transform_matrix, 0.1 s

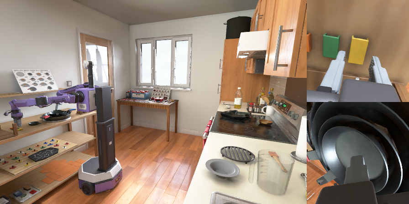R 504 104 111, -17 50 -85, 29 -80 -53, 0. L 474 554 55, -1 0 -100, -100 9 1, 42. Base. Camera -1265 1535 574, 34 -92 -19, -94 -34 0
right matrix: 0.942 0.288 -0.174 0.504 0.337 -0.798 0.501 0.104 0.005 -0.530 -0.848 0.111; gripper: 0.000
left matrix: -0.085 -0.996 -0.006 0.474 -0.996 0.085 0.000 0.554 0.001 0.006 -1.000 0.055; gripper: 0.042
base: 0.000 0.000 0.000

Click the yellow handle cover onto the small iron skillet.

right matrix: 0.942 0.288 -0.175 0.504 0.337 -0.797 0.501 0.104 0.005 -0.530 -0.848 0.112
left matrix: -0.085 -0.996 -0.005 0.474 -0.996 0.085 0.001 0.554 0.000 0.005 -1.000 0.030
